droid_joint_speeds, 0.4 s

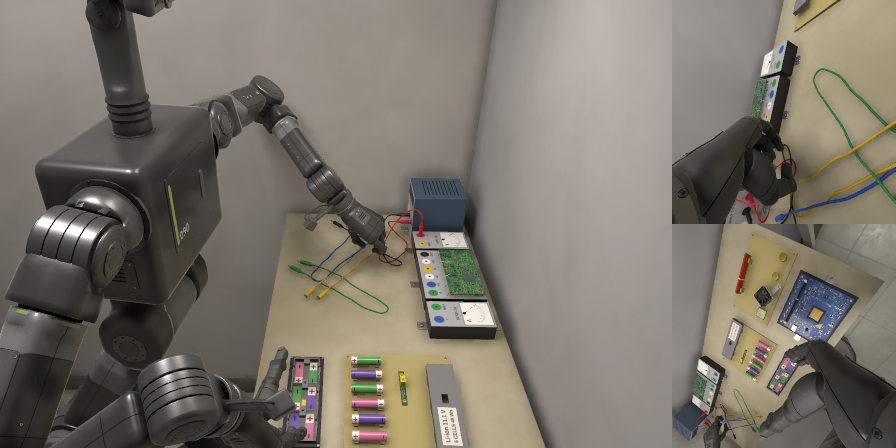R joints -11 49 30 133 91 -95 120, 301 -264 252, 19 94 -29, 23 -33 -92, 96, tips 15 -12 123, 21 106 124, 4 106 125, -13 107 122, -28 104 102. L joints 15 84 -52 126 18 -47 38, 349 386 65, 12 40 -91, -91 42 6, 9, tips 17 -30 107, 18 -65 108, 6 -43 74, -10 -40 66, -21 -39 60. Torso joints 374. Base. Camera 441 -748 835, -13 84 -52, 99 16 1

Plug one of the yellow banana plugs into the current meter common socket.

[0.00, 0.00, 0.00, 0.00, 0.00, 0.00, 0.00, 0.00, 0.000, 0.000, 0.000, 0.000, 0.000, 0.000, 0.000, 0.000, 0.000, 0.000, 0.000, 0.000, 0.000, 0.000, 0.000, -0.09, 0.15, -0.10, 0.05, 0.97, 0.64, -0.18, 0.91, 0.000, 0.000, 0.000, 0.000, 0.000, 0.000, 0.000, 0.000, 0.000, 0.000, 0.000, 0.000, 0.000, 0.000, 0.000, 0.000, 0.000, 0.000, 0.000]
